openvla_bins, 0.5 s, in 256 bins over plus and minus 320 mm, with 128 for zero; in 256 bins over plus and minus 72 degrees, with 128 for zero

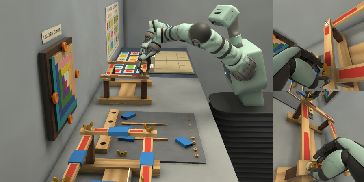R 57 -203 1900, 0 94 34, -65 26 -72, 22, tips 12 22 104, 18 56 105, 3 56 105. L 41 -102 1618, 1 94 33, 87 -17 46, 21, tips 13 -22 105, 18 -57 106, 4 -55 105. Base. Camera 625, 0 -94 -33

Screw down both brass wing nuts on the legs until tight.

126 128 127 128 215 159 67 128 128 128 128 128 128 128 128 128 127 128 128 129 222 161 65 128 128 128 128 128 128 128 128 128 128 128 128
